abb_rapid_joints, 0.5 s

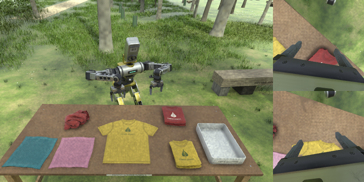R joints 129 61 -112 103 -69 98 -140, 409 -304 912, 0 0 -100, 0 100 0, 110. L joints 106 18 -85 76 -78 103 -119, 483 58 914, 0 0 -100, 0 100 0, 110. Torso joints 223. Base. Camera 1573 -778 1803, -73 41 -54, 48 88 2
T_ROB_R: MoveAbsJ [129.2,60.8,-112.2,103.2,-69.3,98.0,-139.8], vmax, fine, tool0;
T_ROB_R: g_MoveTo 110.0;
T_ROB_L: MoveAbsJ [105.5,17.6,-85.1,76.4,-77.7,102.6,-119.2], vmax, fine, tool0;
T_ROB_L: g_MoveTo 110.0;
Set_torso [223.1];
Set_base [0.0,0.0,0.0];

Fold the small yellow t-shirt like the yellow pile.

T_ROB_R: MoveAbsJ [129.1,60.7,-112.3,103.1,-69.3,98.1,-139.8], vmax, fine, tool0;
T_ROB_L: MoveAbsJ [105.5,17.7,-85.1,76.5,-77.7,102.5,-119.2], vmax, fine, tool0;
Set_base [47.2,-6.4,-15.2];
